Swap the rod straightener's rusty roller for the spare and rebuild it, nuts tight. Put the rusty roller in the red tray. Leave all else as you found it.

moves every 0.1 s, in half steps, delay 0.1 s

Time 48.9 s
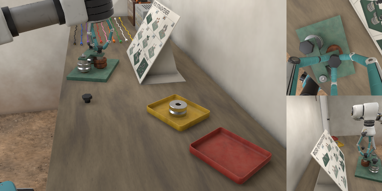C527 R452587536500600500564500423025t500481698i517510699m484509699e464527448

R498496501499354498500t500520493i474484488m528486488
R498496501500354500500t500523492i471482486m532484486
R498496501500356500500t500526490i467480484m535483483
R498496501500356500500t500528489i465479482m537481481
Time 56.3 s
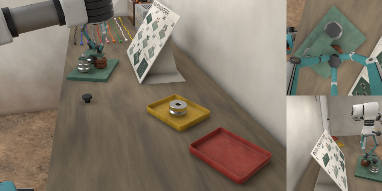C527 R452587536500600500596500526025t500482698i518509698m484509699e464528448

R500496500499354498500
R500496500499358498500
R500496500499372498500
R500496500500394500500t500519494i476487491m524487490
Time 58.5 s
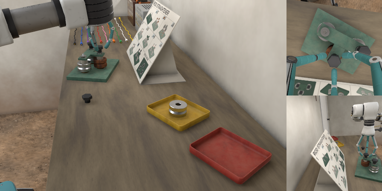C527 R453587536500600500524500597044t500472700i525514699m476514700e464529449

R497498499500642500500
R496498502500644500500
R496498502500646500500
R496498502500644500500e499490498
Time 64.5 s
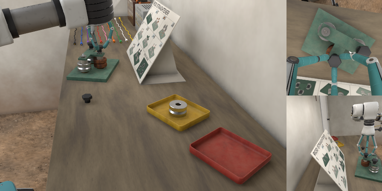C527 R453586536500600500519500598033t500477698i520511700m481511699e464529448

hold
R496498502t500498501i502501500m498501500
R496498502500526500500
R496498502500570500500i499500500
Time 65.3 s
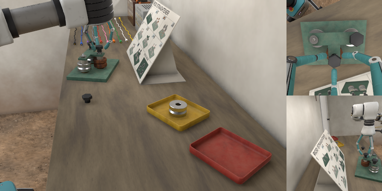C527 R453586536500600500572500569043t500472699i524514700m476514699e464529449

R496498502502644499500
R496496502502644499500
R496496500502644499500e500488496
R497496499500646500500
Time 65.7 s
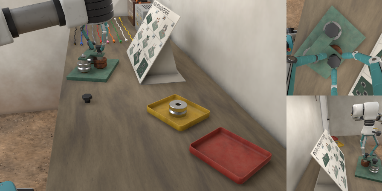C527 R453586536500600500598500483043t500472699i524514700m476514699e464528448

R497498499500646500500
R497498499500646500500
R498500501500644500500
R497498499500644500500
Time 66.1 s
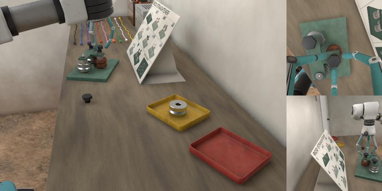C527 R453586536500600500561500421043t500472699i524514700m476514699e464526448

R496498500502644499500
R496496500502644499500
R496496502502644499500
R498498501500646500500
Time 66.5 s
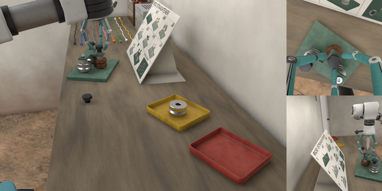C527 R453586536501600500483500402043t500472699i524514700m476514699e464525448

R498498501500646500500
R497498499500646500500
R497498499500644500500
R496498500500644500500e498488496
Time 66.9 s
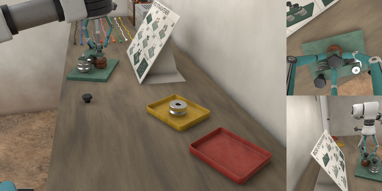C527 R453586536501600500415500447043t500472699i524514700m476514699e463524448

R496498502500644500500
R496498502502644499500
R497496499502636499500
R497498499500620500500
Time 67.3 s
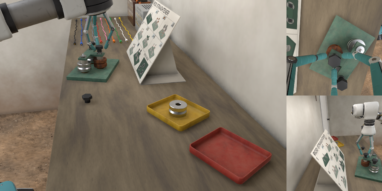C527 R453586536501600500404501527043t500472699i524514700m476514699e463522448

R497498499501588502500t500504500i496497500m504498500
hold
Rt500504500i496497500
Rt500504500i495497500m504498500
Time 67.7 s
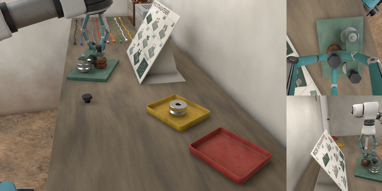C527 R453586536500600500427500569036t500476699i521512700m479512699e463521447

R498498501499474498500t500504500m504498500
R496498502499430498500t500504500m504498500
R498498501499388498500t500508497i488493495m511493496
R497498499500364500500t500518494i476485490m523487491
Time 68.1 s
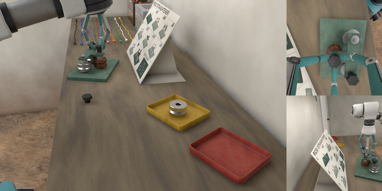C527 R453586536501600500410501544028t500480699i518511700m482510699e463522448

R497498499500358500500t500522491i470481486m529484487
R497496499500356500500t500522492i470481486m529485487
R496496500499356498500t500517494i476484489m524488490
R496496500499354498500t500518494i475483489m526487489
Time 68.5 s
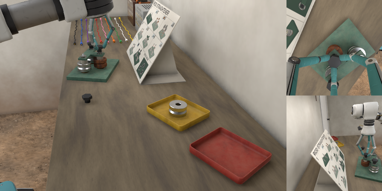C527 R453586536500600500407500464025t500482698i516511699m483509699e464524448

R496496500499354498500
R497496499500354500500t500519494m527487489
R497496499500356500500
R497496499499356498500i474482488
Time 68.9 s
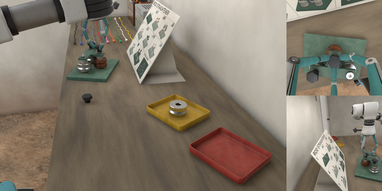C527 R453586536500600500465500406025t500481698i516510699m483509699e464526448

R497496499499356498500e500502500
R497496499499354498500t500522492i471481486m530485487
R497496499500354500500t500520493i473482487m528487488
R497496499500354500500t500522492i471481486m530486487
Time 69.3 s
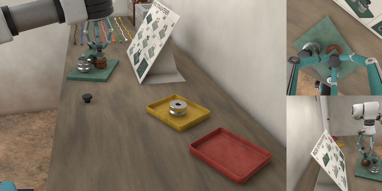C527 R453586536500600500537500407025t500481698i516510699m483509698e464526448

R497496499500356500500t500525491i467479484m533483485
R497496499500356500500t500519493i474483488m526487489
R498496501499356498500
R498496501500356500500t500519494
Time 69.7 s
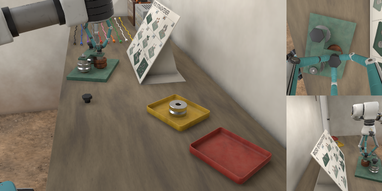C527 R453586536500600500597500475025t500481698i516510699m484509698e464527448

R498496501500354500500
R498496501500354500500
R497496499499354498500
R497496499499356498500
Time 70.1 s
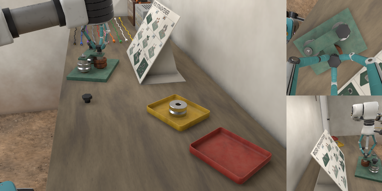C527 R453586536500600500589500546025t500481698i517509699m484509698e464528448

R497496499499364498500
R498496501500382500500
R497496499500412500500t500510497i486491495m513493495
Rt500501500i500500501m500500501
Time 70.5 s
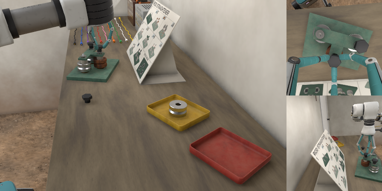C527 R453586536500600500533499594025t500481698i517509699m484509698e464529449

Rt500499500i501500500m499500500
Rt500498500i501500500m499501500
R496498502t500498500i501500499m499501499
Rt500498500i502501500m498501500
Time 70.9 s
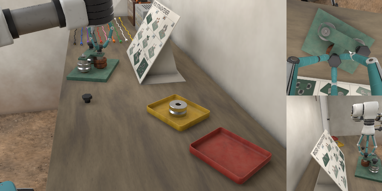C527 R453586536500600501519499598030t500479698i519511700m482510699e464529448

Rt500494500i506503499m495503500
Rt500494501i505503500m495503501
Rt500496501
R497498499500508500500
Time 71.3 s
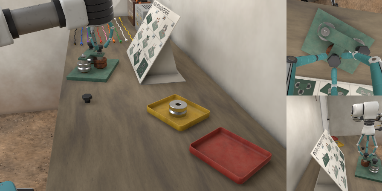C527 R453586536500600500519500598042t500472699i524514699m477513699e464529449

R497498499500546500500m499501500
R497498499500592500500e499492498
R497498499500626500500
R496498502500640500500
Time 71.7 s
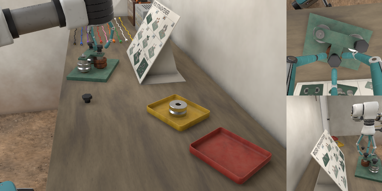C527 R453586536500600500557500582043t500472699i524514699m476514700e464528448

R496498502500644500500
R498498501500644500500
R497498499500644500500
R497496499502644499500
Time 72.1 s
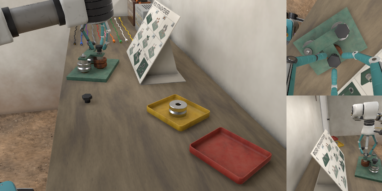C527 R453586536500600500597500524043t500472699i524514699m476514700e464528449

R496498500502646499500
R496496502502646499500
R496498500500646500500
R497496499500644500500
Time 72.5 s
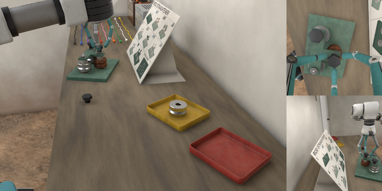C527 R453586536501600500583500444043t500472699i524514699m476514700e464527448

R497498499500644500500
R498498501500644500500e499490498
R498498501500644500500
R498498501502644499500
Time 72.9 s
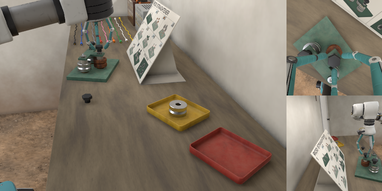C527 R453586536500600500503500400043t500472699i524514699m476514700e464525448

R496496500502646499500
R496498500502646499500
R496498500500646500500
R498500501500644500500
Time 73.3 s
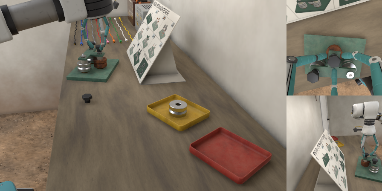C527 R453586536501600500435501424043t500472699i524514699m476514700e464524448

R498498501500644500500
R497498499500644500500
R496498500501644502500
R496498500501642502500
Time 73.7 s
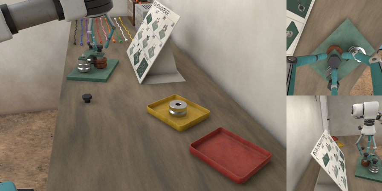C527 R453586536500600500400500507043t500472699i524514699m476514700e463523448

R498496501502628499500e498486496
R498496501500606500500t500503500i498499500m502498500
R497496499500568500500t500505500i496498500m504497500
R496498500t500505500
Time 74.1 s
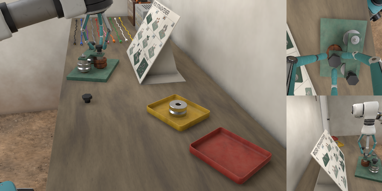C527 R453586536500600500422500563041t500474699i523514699m477513699e463521447

Rt500505500i496498500m504498500
R498498501500492500500t500504500i496498500m504498500
R496498502499452498500t500503500i496498500m504498500
R496498502499408498500t500506498i492495498m508495497
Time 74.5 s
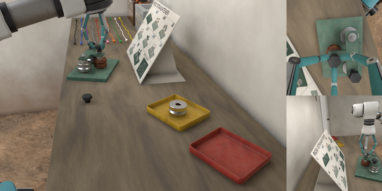C527 R453586536500600500423500564029t500480700i518511699m482510700e463521447

R496498500499374498500t500519493i477486490m524487490
R497498499500360500500t500530488i465478482m537480482
R497498499500356500500t500527489i468480484m533483484
R496498500500354500500t500525490i470480485m532483485
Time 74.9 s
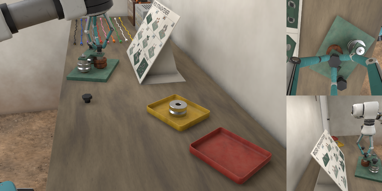C527 R453586536500600500400500494025t500482698i516511698m483509699e463523448

R496496500499354498500
R496496500499354498500t500526490i468478484m535482484
R496496500499356498500t500528489i467478483m536481483
R497496499500356500500
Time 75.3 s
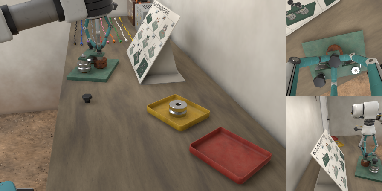C527 R453586536500600500430500429025t500482698i516510698m483509698e463524448

R497496499500356500500
R497496499499354498500
R497496499499354498500
R497496499499354498500
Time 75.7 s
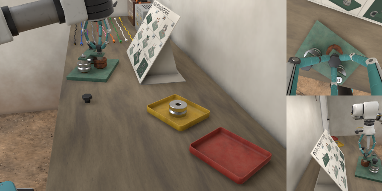C527 R452586536500600500517500401024t500482698i516510698m484509698e464526448

R499496498500356500500t500527489i467478483m535482483
R499496498500356500500e501500497
R499496498500356500500
R499496498500356500500
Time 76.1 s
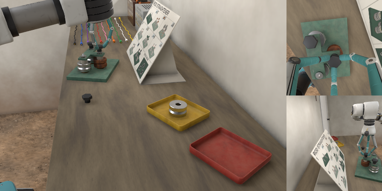C527 R452586536500600500578500438024t500482698i516510698m484509698e464527448

R497496499500354500500t500528489i466477482m537481482
R500496500500354500500
R498496501499354498500
R498496501499356498500
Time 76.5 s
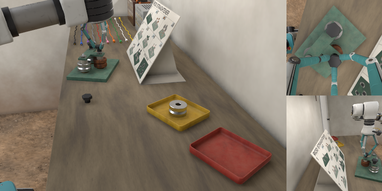C527 R453586536500600500596500527024t500482698i517509698m485509698e464528448

R498496501500356500500
R498496501500358500500
R496498502500372500500i464479482m533479483
R496498502500394500500
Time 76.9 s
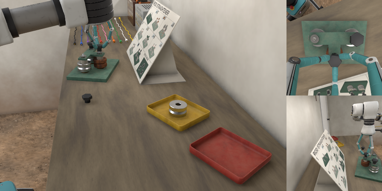C527 R453586536500600500555500584024t500482698i519508698m486511698e464528449

R496496500500432500500i462481482m531478483
R496494500500464500500
R496490500
hold
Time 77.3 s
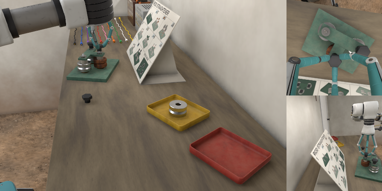C527 R453585536500600500518500598024t500482698i518509698m485510698e464529449

R496492502m532477483
hold
Ri462480481
hold
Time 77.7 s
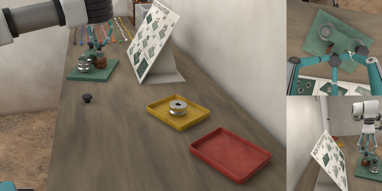C527 R453584536500600500518500598024t500482698i518509698m485510698e464528449

R497498499
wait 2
R497490499
R498484496500504500500
R502482481500524500500
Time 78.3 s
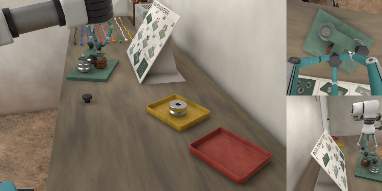C527 R453584536500600500518500598024t500482698i517509698m485510698e464528449

R507486461500550500500
R512502433500584500500
R516516413500610500500
R518532400500626500500
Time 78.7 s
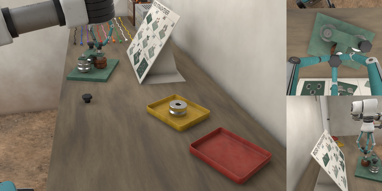C527 R454583529500600500547499588024t500482698i517509698m485510698e467528440

R519538398500634500500t501527490i462480481m532476483e529516395
R519542398500636500500
R519540398500636500500
R519540398499636503500
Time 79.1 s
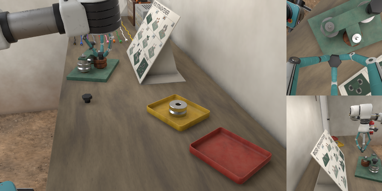C527 R458589514501600501592499540024t500482698i517510698m484509698e471530426

R519542398499636503500
R520540400501636502500t501527490i464479482m534479482
R520540400500636500500
R520540400498636501500e493518391
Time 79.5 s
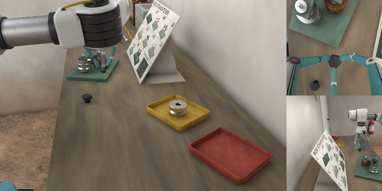C527 R461596496500600501593500463024t500482698i516511698m483508699e473534409

R519542402498634501500e488516394
R517544415498630501500e486516408
R513544433500618500500e486516424
R507536461500588500500i465478482m535479482e490516455
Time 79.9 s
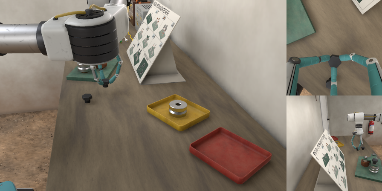C527 R465603480500600500540500408024t500482698i516511698m483509699e471537391

R502526481499554498500
R498512496497526499500
R496504502
R496500502500502500500
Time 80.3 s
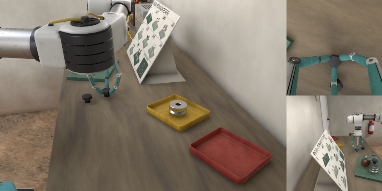C527 R466609474500600500500500400024t500482698i516510698m484509699e470539386

hold
hold
hold
R496498502500500500500t500514496i481488493m518489493
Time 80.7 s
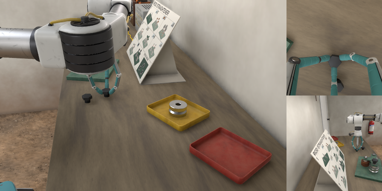C527 R466609474500600500499500400024t500482698i517510698m484509699e470539386

Rt500499500i500500501m500500501
Ri501500500m499500500
Rt500499500i501501500m499501500
Rt500499499i501501499m499501499
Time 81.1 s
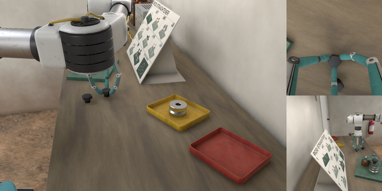C527 R466609475500600500499500400029t500480698i519511699m482510699e470539386

Rt500498500i501501500m498501500
Rt500490500i508504500m491505500
Rt500490501
hold
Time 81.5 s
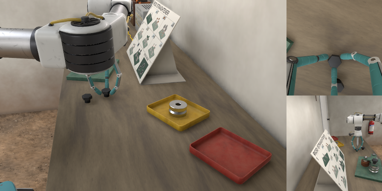C527 R466609475500600500499500400041t500473698i523514699m477513699e470539386

Rt500498501
Rt500499501i500500501
Ri500500501
R497490499500508500500
R497478499500524500500
R496466505500546500500
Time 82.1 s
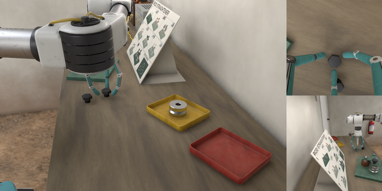C527 R466609475500600500497500400050t500468700i527516700m473516699e470539386

R495458512500568500500
R485454537500584500500t500501499i498499499
R475452569500594500500t500510498i487493497m511494498
R462450605500596500500t500502500i498499500m501499501e515472607
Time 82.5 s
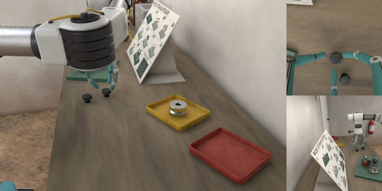C527 R465602478500600500459500409048t500469699i526515699m473516699e471536391

R457450626499596498500t500507499i492495498m508495498e511464630
R454450637500596500500t500497501i505503501m496502501e503462640
R452450638500596500500
R452450638502598499500
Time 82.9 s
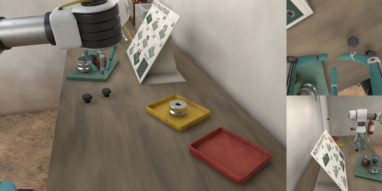C527 R459595495500600500421500438034t500475698i519511698m480512698e472531408

R452450638502596499500i502501501
R452450638502596499500
R452450638502596499500
R450456638502596499500
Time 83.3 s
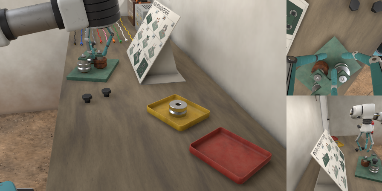C527 R451586521500600500400500496044t500472699i524514700m475514699e467524438

R451464640502596499500
R454474629502588499500
R461482608502574499500
R472490573502552499500
